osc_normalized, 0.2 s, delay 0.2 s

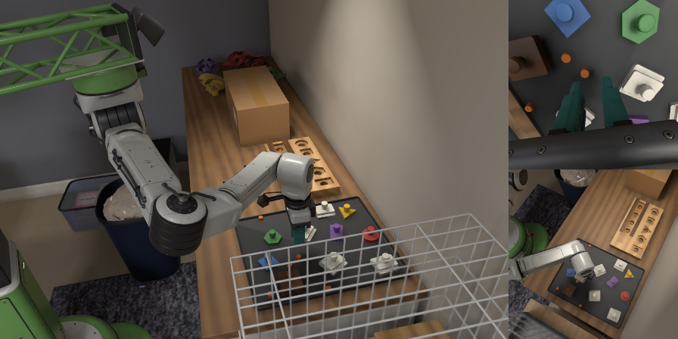R 659 -280 76, 0 0 -100, 38 92 0, 24. Base. Camera 213 -928 852, 38 73 -57, 86 -50 -7

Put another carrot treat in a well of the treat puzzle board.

[-0.002, -0.004, -0.009, 0.000, 0.000, 0.000, 0.48, 0.000, 0.000, 0.000]
